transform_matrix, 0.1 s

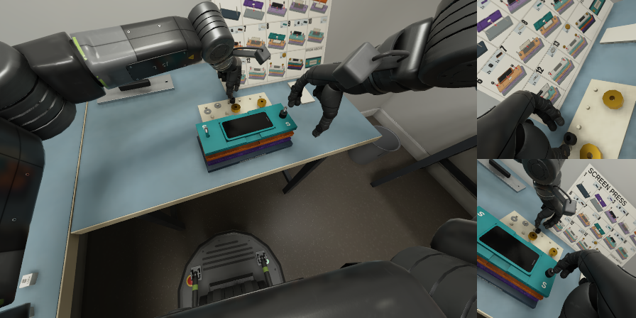R 391 -219 152, 0 1 -100, 99 15 0, 74, tips 15 2 124, 23 91 125, 6 91 125, -10 40 66, -21 39 60. L 617 -101 52, 0 1 -100, -90 44 0, 27, tips 15 -26 124, 24 -67 126, 7 -67 126, -10 -40 66, -22 -39 59. Base. Camera 179 -18 399, 47 -13 -87, -20 -98 4
right matrix: -0.154 0.988 0.003 0.391 0.988 0.154 0.006 -0.219 0.006 0.004 -1.000 0.152; gripper: 0.074; thumb: 0.015 0.002 0.124; index: 0.023 0.091 0.125; middle: 0.006 0.091 0.125; ring: -0.010 0.040 0.066; little: -0.021 0.039 0.060
left matrix: -0.441 -0.897 -0.002 0.617 -0.897 0.441 0.006 -0.101 -0.004 0.004 -1.000 0.052; gripper: 0.027; thumb: 0.015 -0.026 0.124; index: 0.024 -0.067 0.126; middle: 0.007 -0.067 0.126; ring: -0.010 -0.040 0.066; little: -0.022 -0.039 0.059
base: 0.000 0.000 0.000

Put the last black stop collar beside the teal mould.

right matrix: -0.128 0.992 0.002 0.395 0.992 0.128 0.007 -0.222 0.007 0.003 -1.000 0.150; gripper: 0.073; thumb: 0.015 0.004 0.124; middle: 0.006 0.092 0.125
left matrix: -0.441 -0.897 -0.002 0.618 -0.897 0.441 0.006 -0.102 -0.004 0.004 -1.000 0.044; thumb: 0.015 -0.025 0.124; index: 0.024 -0.068 0.126; ring: -0.010 -0.040 0.065; little: -0.021 -0.040 0.059
